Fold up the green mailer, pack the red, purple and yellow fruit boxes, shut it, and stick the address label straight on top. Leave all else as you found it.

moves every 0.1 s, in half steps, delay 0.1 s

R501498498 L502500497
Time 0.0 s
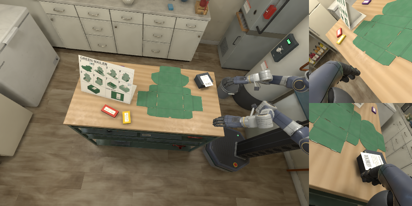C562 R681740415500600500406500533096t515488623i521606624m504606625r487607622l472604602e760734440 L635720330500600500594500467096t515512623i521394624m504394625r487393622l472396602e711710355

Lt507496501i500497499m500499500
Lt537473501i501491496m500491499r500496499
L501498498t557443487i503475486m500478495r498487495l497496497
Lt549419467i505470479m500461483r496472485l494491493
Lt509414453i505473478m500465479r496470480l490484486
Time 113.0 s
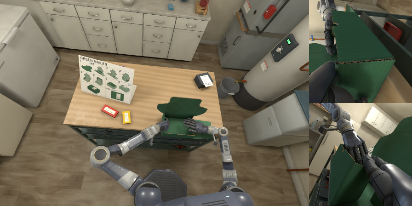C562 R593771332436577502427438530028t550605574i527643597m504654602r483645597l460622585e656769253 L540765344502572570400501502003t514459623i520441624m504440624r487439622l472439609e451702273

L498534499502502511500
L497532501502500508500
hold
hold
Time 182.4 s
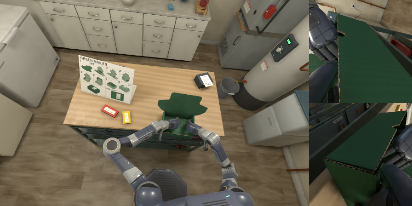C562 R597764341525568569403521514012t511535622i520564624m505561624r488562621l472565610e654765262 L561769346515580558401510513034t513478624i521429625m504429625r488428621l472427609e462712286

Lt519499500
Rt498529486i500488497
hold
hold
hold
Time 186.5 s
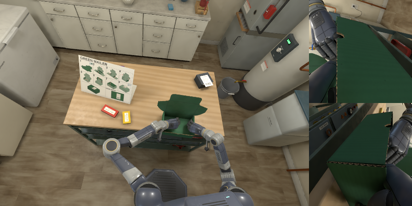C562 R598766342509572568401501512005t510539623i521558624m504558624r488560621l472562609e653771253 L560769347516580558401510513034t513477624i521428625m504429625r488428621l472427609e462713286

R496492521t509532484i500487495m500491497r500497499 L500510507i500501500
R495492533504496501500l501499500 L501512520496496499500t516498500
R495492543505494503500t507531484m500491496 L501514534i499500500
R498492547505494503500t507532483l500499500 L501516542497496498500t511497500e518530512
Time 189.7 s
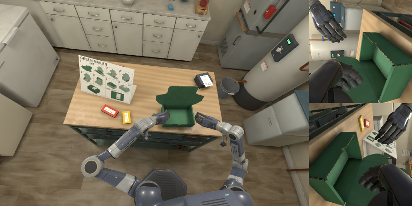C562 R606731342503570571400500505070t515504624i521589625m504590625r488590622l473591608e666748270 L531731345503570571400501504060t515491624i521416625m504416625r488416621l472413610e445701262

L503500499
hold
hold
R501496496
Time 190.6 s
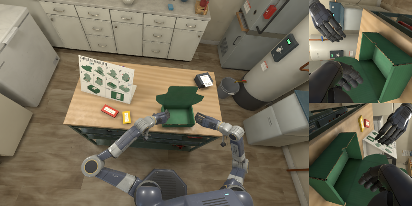C562 R606730342503571571400500505070t515504624i521589625m504590625r488590622l473591608e666748270 L531731345503571571400500504060t515491624i521416625m504416625r488416621l472413610e445700263

L503502499t500496500i500503500m500504500r500503500l500502500
L516524523500496500500t500488500i500512500m500512500r500512500l500511500
L533550548500490500500t500488500i500512500m500512500r500512500e529496553
L539566560500488500500t500489500i500510500m500507500r500510500l500509499e538494562
L538568559500490500500t500497500m500505500l500503499
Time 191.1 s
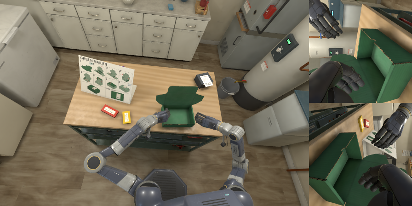C562 R606730342503571571400500505070t515504624i521589625m504590625r488590622l473591608e666748270 L534736351500571570400500500041t515482624i521426625m504426626r488425621l472423610e448700268

L524572543501494498500t500498500l500503500
L511576527i500502500m500501500r500501500e517538528
L501578520t500493498i500505499m500502499
L499576519502500501500t500498500i500501500m500501500l500501500
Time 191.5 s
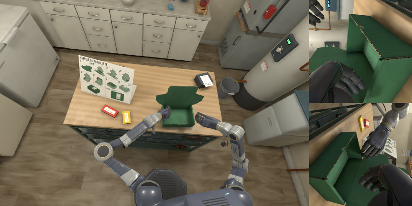C562 R606730342503571571400500505070t515504624i521589625m504590625r488590622l473591608e666748270 L540753361497571570400501495032t515477624i521431625m504430626r488430621l472427609e455704278

L501558510i500498500
L501534503m500499500
L499522497e506506506
L498520496e505506503
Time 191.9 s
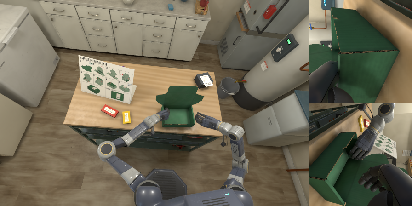C562 R606730342503571571400500505070t515504624i521589625m504590625r488590622l473591608e666748270 L540765364497571571400500495029t515475624i521431625m504431625r488430621l472428609e456713280

L498528496
L497534498
L494536498
hold
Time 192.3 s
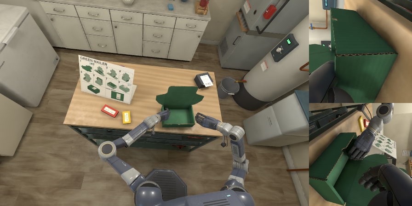C562 R606730341503571571400500505070t515504624i521589625m504590625r488590622l473591608e666748269 L540766364498572569400502495030t515476624i521430625m504430625r488430621l472428609e457713281

L489530502
hold
hold
L491514503
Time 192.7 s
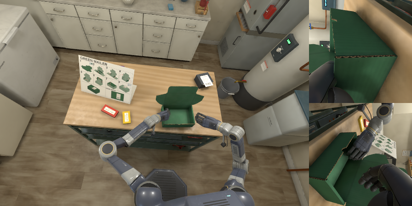C562 R606730342503571571400500505070t515504624i521589625m504590625r488590622l473591608e666748269 L541767363498574568400502495030t515476624i521430625m504430625r488430621l472428609e457713281

L491500503
L492486504
L496472502
L499454497
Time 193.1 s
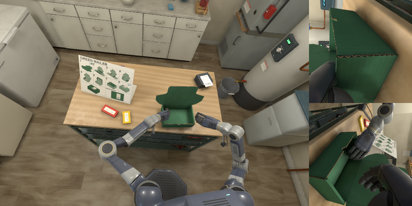C562 R606731342503571571400500505070t515504624i521589625m504590625r488590622l473591608e666748269 L540766364497573568400500496030t515476624i521430625m504430625r488430621l472428609e457712281

Re500498500 L499438490e494464494
L498424477e490448486
L497414464e486448478
L490418450e479454467
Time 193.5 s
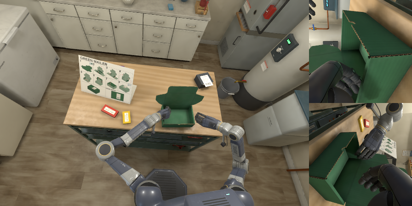C562 R606730342503571571400500505070t515504624i521589625m504590625r488590622l473591608e666748270 L540753362497571571400500495030t515476624i521430625m504430625r488430621l472428609e455705279

L481426439
L467438427e462484438
L462448424e460510434
L475470452
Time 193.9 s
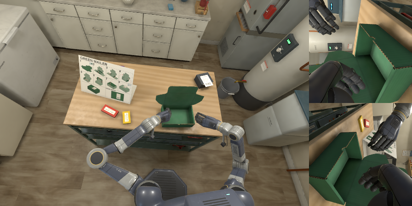C562 R606730342503571571400500505070t515504624i521589625m504590625r488590622l473591608e666747269 L536737349497570571400500495030t515475624i521430625m504430625r488430621l472428609e449697268

L491490484
hold
hold
hold
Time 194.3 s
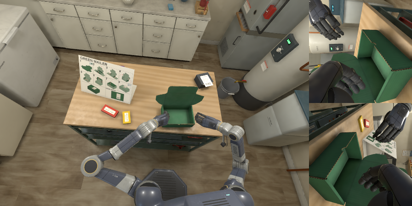C562 R606730342503571571400500505070t515504624i521589625m504590625r488590622l473591608e666747269 L532733343497571571400500496030t515475624i521430625m504430625r488430621l472428609e445698263

hold
R520510463499490504500t500495500i500505500m500505500r500505500l500504498 L488490456491500499500t500509500i500492500m500492500r500491500l500491500
R538520432499482509500 L479480416481502497500t500517500i500483500m500483500r500486501l500483500
R546510417496482509500 L475474401475504498500t500522500i500479500m500482501r500480500l500481498e478496439
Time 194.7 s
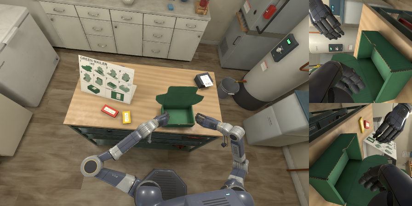C562 R607731339501571570400499502072t515503624i521590625m504591625r488591622l473592608e667750267 L531733340497573569400501495034t515477624i521429625m504428625r488428622l472426609e444698260

R544494416488486507500 L474476403474506499500m500486500r500485500l500488498e481496442
R537482419479492506500 L471478406476506501500l500494498e484500441
R528472422473498501500 L469482407476508501500e487506441
R513468420472504496500 L467484406477508502500
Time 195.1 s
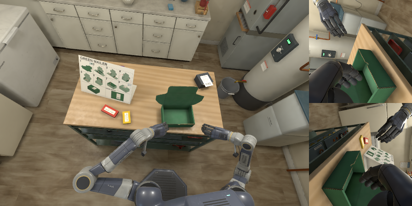C562 R616731322489576564401493492080t515499624i521594625m504594625r488595622l473595606e670754256 L526728318501584555400501499075t515498625i521408625m504409625r488408622l472406607e440698246

R498470417471510493500e544438496 L469486410479506503500m500499500
R486480413472514491500e551426481 L481492442486504503500
R480490419476514489500e551422471
R486498452486510493500e531448480 L499500497
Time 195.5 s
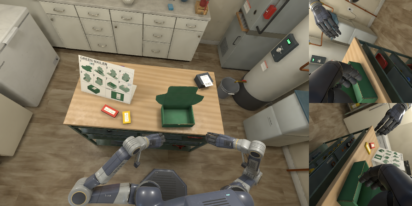C562 R617726303497588548400497500080t515499624i521594625m504594625r488595622l473595606e680741254 L520725301502590543400500503076t515499624i521408625m504408625r488407622l473408608e438700235

R497500483e510480492
R499500497497500501500
hold
hold
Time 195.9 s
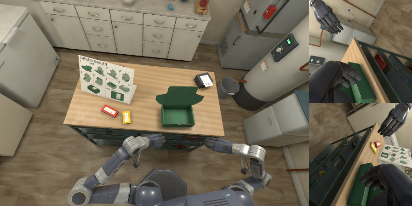C562 R615725297502591542400500504080t515499624i521594625m504594625r488595622l473595606e684735251 L520726301502591542400500504076t515499624i521408625m504408625r488407622l473408608e438700235

B500503500
B500508500
B500514500
B501519500
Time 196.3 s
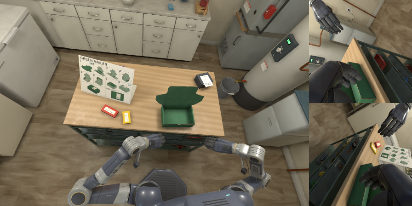C562 R615726297502591542400500504080t515499624i521594625m504594625r488595622l473595606e682735251 L519725301501591542400500504076t515499624i521408625m504408625r488407622l473408608e437700235

B501525500
B501530501
B501535501
L497500498 B501540501
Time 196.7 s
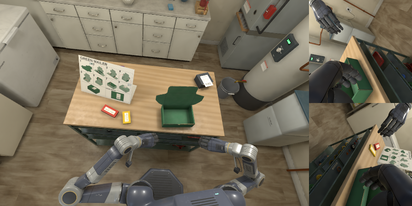C562 R604726298502591542400500504080t515499624i521594625m504594625r488595622l473595606e672735252 L508726302501591542400500504076t515499624i521408625m504408625r488407622l473408608e426700235

B501544500
B502548500
B502553501
B502557501
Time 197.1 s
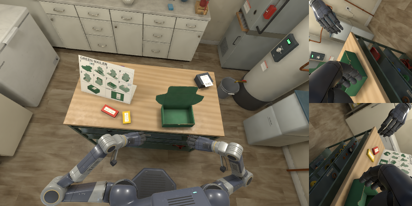C562 R584726299502591542400500504080t515499624i521594625m504594625r488595622l473595606e652735254 L489726303501591542400500503076t515499624i521408625m504408625r488407622l473408608e407700237

B502560501
B502562501
B502565501
B502567501
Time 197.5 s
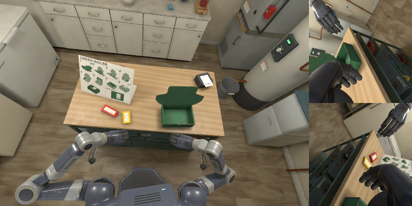C562 R558726301501591542400500504080t515499624i521594625m504594625r488595622l473595606e626735256 L463726305501591542400500503076t515499624i521408625m504408625r488407622l473408608e381700238

B502569501
B502570501
B502571501
B502572501
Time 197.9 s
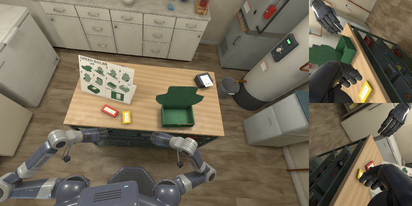C562 R527726303501591542400500503080t515499624i521594625m504594625r488595622l473595606e596735258 L432726306501591542400500503076t515499624i521408625m504408625r488407622l473408608e350700240

B502572501
B502571501
B502570501
B502568501
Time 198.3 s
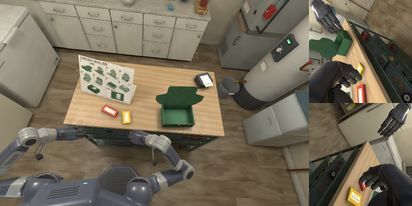C562 R495725305501591542400500503080t515499624i521594625m504594625r488595622l473595606e564735260 L400726308501591542400500503076t515499624i521408625m504408625r488407622l473408608e319700241

B502566501
B502564501
B502562501
B502559501
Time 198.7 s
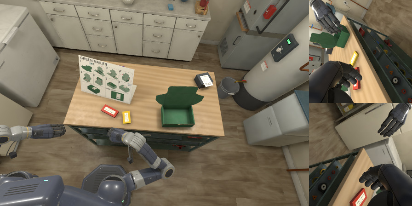C562 R465725307501591542400500503080t515499624i521594625m504594625r488595622l473595606e535735262 L370726310501591542400500502076t515499624i521408625m504408625r488407622l473408608e289700242

B502555501
B502551500
B501548500
B501543501
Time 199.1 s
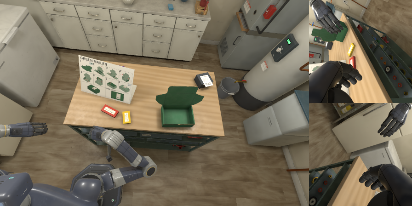C562 R440725309501591542400500502080t515499624i521594625m504594625r488595622l473595606e510735264 L345726311501591542400500502076t515499624i521408625m504408625r488407622l473408608e265700243

B501538501
B501533500
B501528500
B501523501
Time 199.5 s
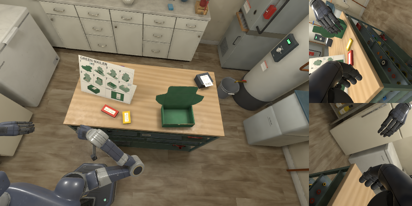C562 R423725310501591542400500502080t515499624i521594625m504594625r488595622l473595606e492735265 L328726312501591542400500502076t515499624i521408625m504408625r488407622l473408608e247700244

B501518501
B500512500
B500506500
B500504498
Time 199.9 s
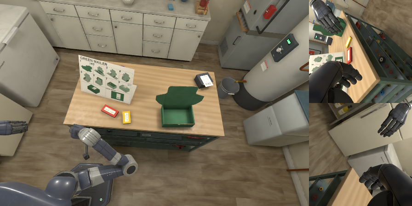C562 R414725310501591542400500502080t515499624i521594625m504594625r488595622l473595606e484735266 L319726312501591542400500502076t515499624i521408625m504408625r488407622l473408608e239700244

B500508491
B500516481
B501526471
B502535463
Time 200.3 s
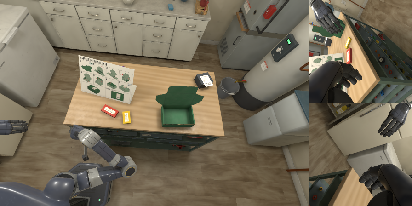C562 R415726309502591542400500505080t515499624i521594625m504594625r488595622l473595606e482735263 L320725313502591542400500505076t515499624i521408625m504408625r488407622l473408608e236700248

B502543455
B502549447
B503555440
B504559435
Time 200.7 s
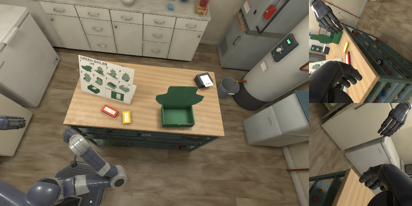C562 R407726303508591541402500518080t515499624i521594625m504594625r488595622l473595606e468735248 L313726321508591542402500518076t515499624i521408625m504408625r488407622l473408608e223700267

B504563432
B504565429
B504566428
B505566428
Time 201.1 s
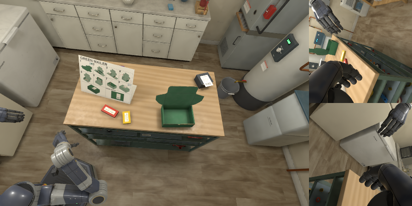C562 R396726296516591539408500538080t515499624i521594625m504594625r488595622l473595606e444735230 L308726332516591539407500538076t515499624i521408625m504408625r488407622l473408608e208700299

B505565429
B504563432
B503559436
B503554441
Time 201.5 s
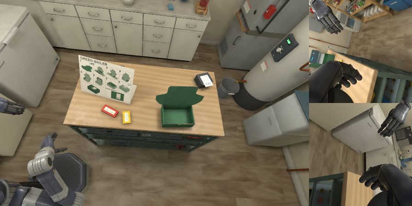C562 R383725292524591534418500557080t515499624i521594625m504594625r488595622l473595606e416735216 L305726346524591535418500557076t515499624i521408625m504408625r488407622l473408608e200700335

B503548448
B502541456
B501533464
B500525472
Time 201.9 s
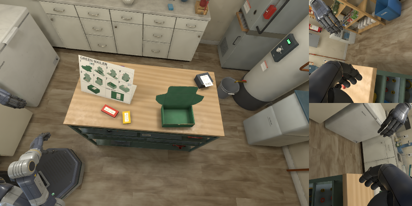C562 R372725291530591530428500570080t515499624i521594625m504594625r488595622l473595606e393735211 L304726357530591530428500570076t515499624i521408625m504408625r488407622l473408608e199700362

B500516482
B500507492
hold
hold
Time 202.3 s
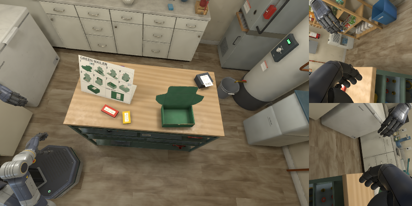C562 R369725290531591528433500574080t515499624i521594625m504594625r488595622l473595606e384735209 L304726360531591528432500574076t515499624i521408625m504408625r488407622l473408608e200700372

hold
hold
hold
hold
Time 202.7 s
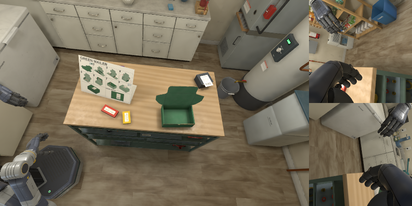C562 R369726290531591528433500574080t515499624i521594625m504594625r488595622l473595606e385735209 L305726360531591529432500574076t515499624i521408625m504408625r488407622l473408608e200700372

hold
hold
B501503498
B503508494
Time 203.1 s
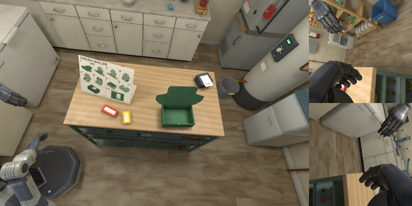C562 R369726290531591528433500574080t515499624i521594625m504594625r488595622l473595606e385735209 L305726360531591529432500574076t515499624i521408625m504408625r488407622l473408608e200700372

B506514489
B509521484
B511528479
B514534474
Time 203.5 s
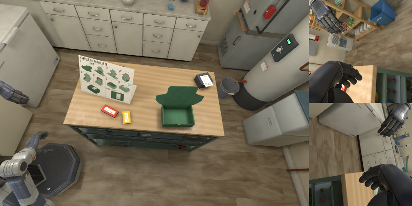C562 R368726293532591527436500577080t515499624i521594625m504594625r488595622l473595606e381735211 L306726366532591527435500576076t515499624i521408625m504408625r488407622l473408608e202700380

B516539470
B518544466
B520549463
B523553459
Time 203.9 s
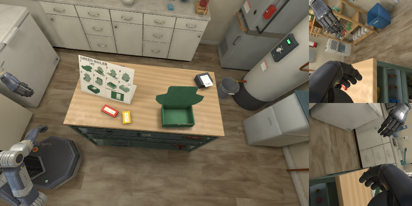C562 R363726302535591524443500582080t515499624i521594625m504594625r488595622l473595606e370735219 L309726380535591524443500582076t515499624i521408625m504408625r488407622l473408608e206700403

B524557456
B526560454
B527562452
B528564451
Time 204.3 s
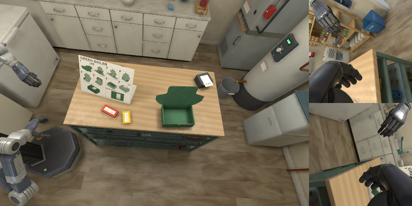C562 R359725316538591519455500589080t515499624i521594625m504594625r488595622l473595606e354735232 L316726401538591519455500589076t515499624i521408625m504408625r488407622l473408608e217700436

B528565450
B528565450
B528565450
B528564450
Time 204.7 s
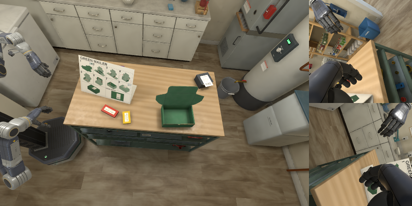C562 R357725331540591513469500595080t515499624i521594625m504594625r488595622l473595606e339735249 L328726422540591513469500595076t515499624i521408625m504408625r488407622l473408608e235700472

B527562451
B526560454
B525558456
B523554458
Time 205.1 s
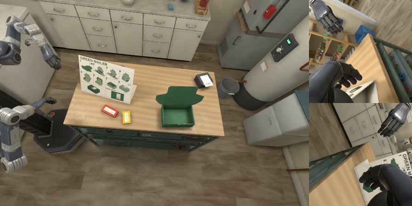C562 R357725346541591507484500599080t515499624i521594625m504594625r488595622l473595606e327735268 L341726440542591507483500599076t515499624i521408625m504408625r488407622l473408608e257700504

B521550461
B519545465
B517540469
B514535474
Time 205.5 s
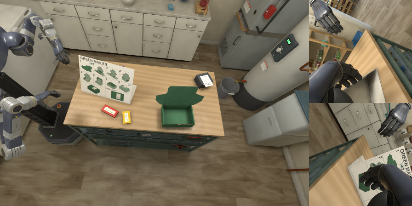C562 R359725358542591502495500600080t515499624i521594625m504594625r488595622l473595606e320735284 L354726453542591502495500600076t515499624i521408625m504408625r488407622l473408608e279700527

B512530478
B509523482
B506516487
B504510493
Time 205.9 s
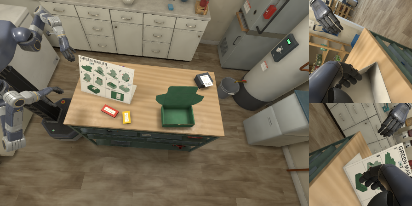C562 R360725365542591499502500600080t515499624i521594625m504594625r488595622l473595606e316735294 L362726460542591499501500600076t515499624i521408625m504408625r488407622l473408608e292700539

hold
hold
hold
hold
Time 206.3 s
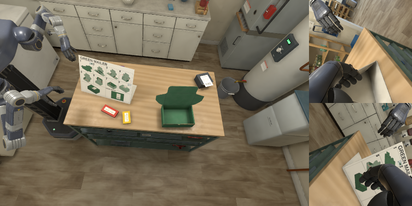C562 R360726365542591499502500600080t515499624i521594625m504594625r488595622l473595606e316735296 L362726460542591499502500600076t515499624i521408625m504408625r488407622l473408608e295700541

hold
R506502502i500501500r500501500l500501500 L502502508
R539514502501508503500t500499500m500501500 L519510537498502499500
R577528503501514506500 L538520566495504497500e489550502
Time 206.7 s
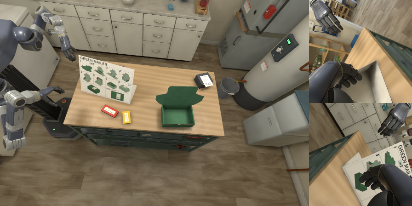C562 R362726365542591499503500600080t515499624i521594625m504594625r488595622l473597606e316735296 L363726462542591499502500600076t515499624i521408625m504408625r488407622l473408608e295700541

R596534504503516507500 L558528572495504497500e503546502
R599534504503518507500 L571534559497504498500e524536499
R597534502501518506500 L579536541499504497500e545526497
R595536501501516506500 L583536527501504498500e559520494
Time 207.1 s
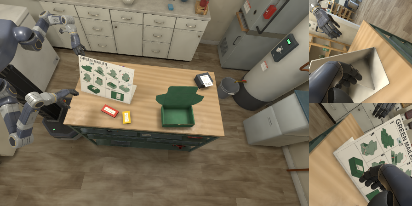C562 R383734366535593495516499599082t515498624i521595625m504595625r488595622l473596606e323736300 L377733476544590494505504600076t515499624i521408625m504408625r488407622l473408608e296710542

R595536501502516504500 L587536515e570510489
R597534502502518504500 L590536505e576508484
R597532502501518506500 L590534498502500497500e577506479
R596534504501516506500 L591532494502502497500e581508472
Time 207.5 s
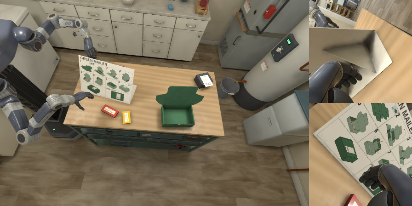C562 R404742366530595492528499596082t515498624i521595625m504595625r488595622l473596606e332735305 L397741479544590494507503600076t515499624i521408625m504408625r488407622l473408608e310714539

R597534502502516504500 L592530489e583508466
R597534502502518504500 L591530486503500499500e579506461
R595534501501518506500 L592526485e582504454
R588532501502516504500 L592524485502500497500e584502446
